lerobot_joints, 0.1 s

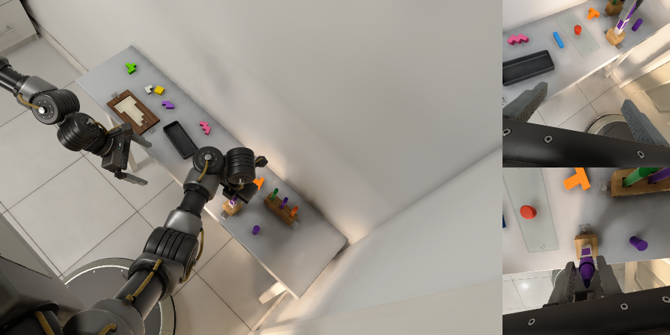R joints 33 -11 -22 56 70 -93 130, 563 -132 108, 0 0 -100, 9 -100 0, 31. L joints 44 42 -89 115 -19 -42 70, 441 111 156, 44 -47 -77, -73 -68 0, 110. Torso joints 925. Base. Camera 226 -341 1129, 39 21 -90, 66 -74 12
{"right_j1.pos": 33.3, "right_j2.pos": -11.5, "right_j3.pos": -22.2, "right_j4.pos": 56.2, "right_j5.pos": 69.9, "right_j6.pos": -93.3, "right_j7.pos": 129.7, "right_grip.pos": 28, "left_j1.pos": 44.3, "left_j2.pos": 42.2, "left_j3.pos": -88.8, "left_j4.pos": 115.1, "left_j5.pos": -19.2, "left_j6.pos": -42.5, "left_j7.pos": 70.1, "left_grip.pos": 100, "t1.pos": 924.8, "forward.pos": 0.0, "left.pos": 0.0, "turn_left.pos": 0.0}

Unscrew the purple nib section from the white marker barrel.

{"right_j1.pos": 33.3, "right_j2.pos": -11.5, "right_j3.pos": -22.1, "right_j4.pos": 56.2, "right_j5.pos": 69.8, "right_j6.pos": -93.2, "right_j7.pos": 129.7, "right_grip.pos": 0, "left_j1.pos": 44.3, "left_j2.pos": 42.2, "left_j3.pos": -88.8, "left_j4.pos": 115.2, "left_j5.pos": -19.2, "left_j6.pos": -42.5, "left_j7.pos": 70.1, "left_grip.pos": 100, "t1.pos": 924.8, "forward.pos": 0.1, "left.pos": 0.0, "turn_left.pos": 0.0}
